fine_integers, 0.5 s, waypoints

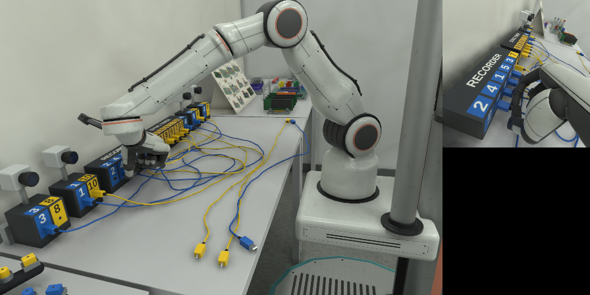R 648 184 34, 37 -7 -93, -2 -100 7, 0, tips 26 60 152, 33 74 156, 10 63 94, -14 60 84, -30 58 76. Base. Camera 86 891 429, 35 -87 -36, -94 -34 -8
64833,18436,3359,30127,-102,5743,0,2615,5953,15190,3260,7405,15579,951,6258,9395,-1419,5954,8409,-3047,5797,7590,0,0,0

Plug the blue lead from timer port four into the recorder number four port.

66436,18821,3467,30114,212,5767,39,2455,6171,15222,2761,6766,15351,854,6258,9596,-1418,5855,8511,-2946,5697,7692,50,55,3
